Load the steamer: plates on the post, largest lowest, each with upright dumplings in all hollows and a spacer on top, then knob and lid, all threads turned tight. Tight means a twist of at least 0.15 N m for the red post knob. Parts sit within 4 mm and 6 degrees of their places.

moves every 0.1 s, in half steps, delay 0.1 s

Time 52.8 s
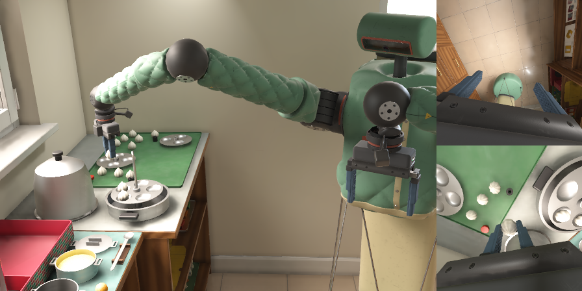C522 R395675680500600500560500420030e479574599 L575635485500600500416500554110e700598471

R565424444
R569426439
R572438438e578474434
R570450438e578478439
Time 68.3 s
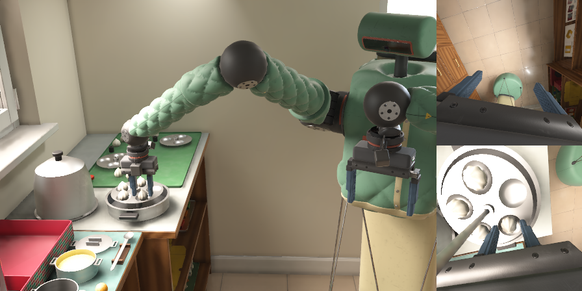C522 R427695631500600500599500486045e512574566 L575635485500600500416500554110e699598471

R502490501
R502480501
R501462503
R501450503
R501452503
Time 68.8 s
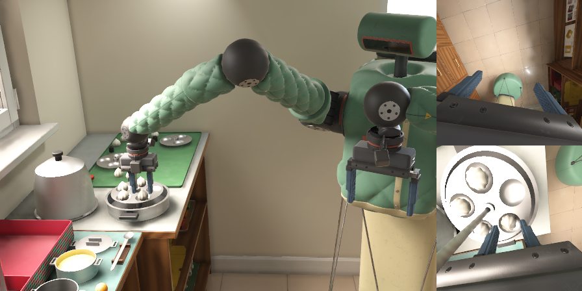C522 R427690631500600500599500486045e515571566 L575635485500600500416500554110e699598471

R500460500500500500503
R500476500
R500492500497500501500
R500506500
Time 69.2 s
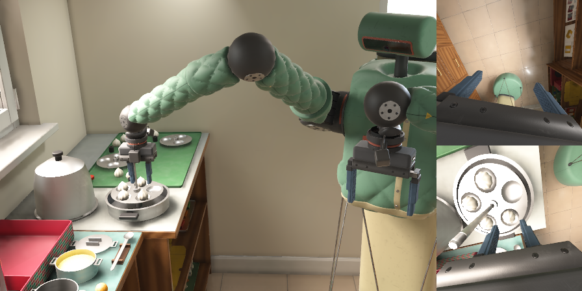C522 R427683630500600500599500486048e517569566 L575635485500600500416500554110e699598471

R500510500
R500508500
R502504501
R501500503
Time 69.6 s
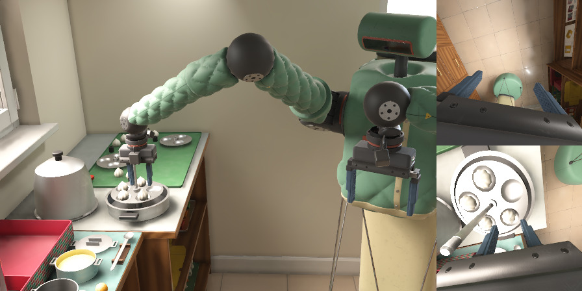C522 R427686630500600499599500486048e516570566 L575635485500600500416500554110e699598471

R501498503
hold
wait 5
R501504503
R500514504e491514496
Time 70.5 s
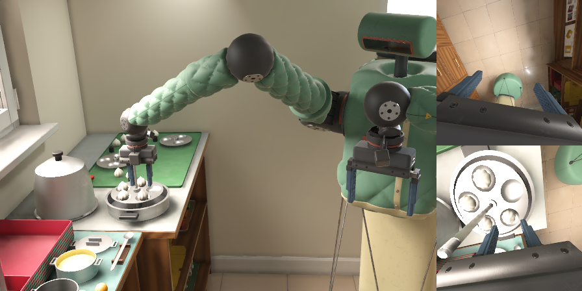C522 R427686630500600499599500486048e516570566 L575635485500600500416500554110e699598471

R500526506e484520496
R500536506501500498500e481528494
R500538504
R501530503500500500497
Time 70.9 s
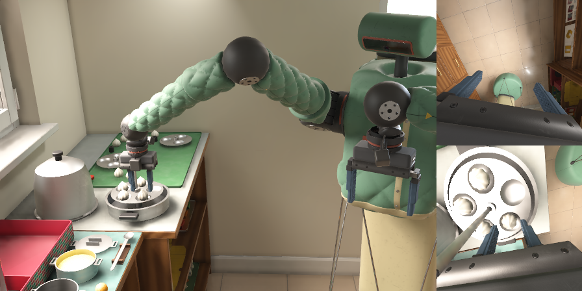C522 R427693631501600500599499486048e513573566 L575635485500600500416500554110e699599471

R501520503499500502496
R503512503
R502504501500500500497
hold
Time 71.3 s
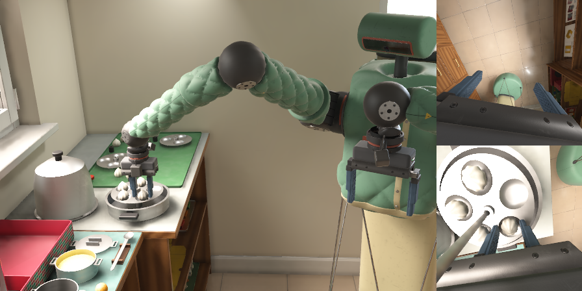C522 R427697631500600500599500486041e511575566 L575635485500600500416500554110e699598471

hold
R501498503500498500497
hold
R501498503500500500497
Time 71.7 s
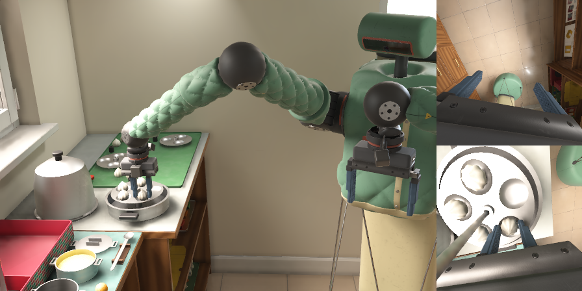C522 R427697631500600500599500487038e511575566 L575635485500600500416500554110e699598471

hold
R502498501500500500497
hold
hold
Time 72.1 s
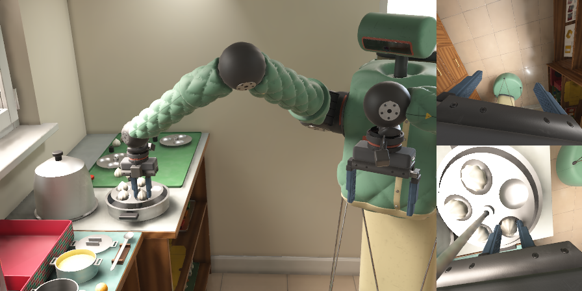C522 R427697631500600500599500487032e511575566 L575635485500600500416500554110e699598471

hold
R499498502500500500497
R500496500500500500496
R503492499
R503490499
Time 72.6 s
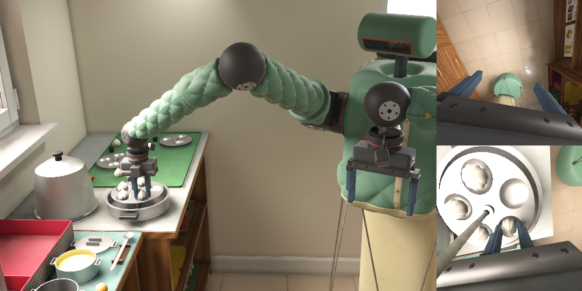C522 R427696630500600500599500487029e512575566 L575635485500600500416500554110e699598471

R501494498
R501502498500500500516
R501504498
hold
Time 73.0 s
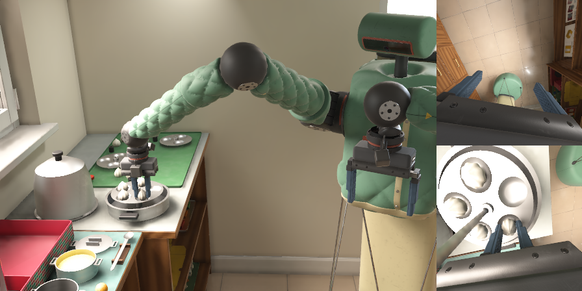C522 R427697630500600500599500487033e512575565 L575635485500600500416500554110e699598471

hold
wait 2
R501486503
R501472503
R502446501e520482497
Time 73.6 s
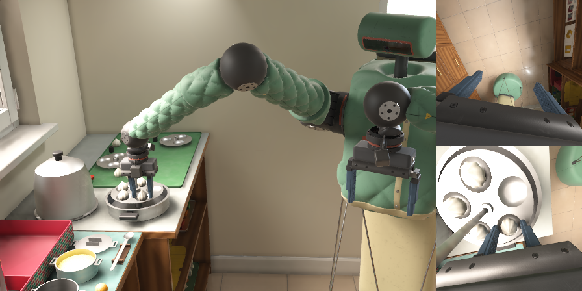C522 R427695630500600500599500487045e513574565 L575635485500600500416500554110e699598471

R502424501
R501402503
R501394503
R502386501e540464501
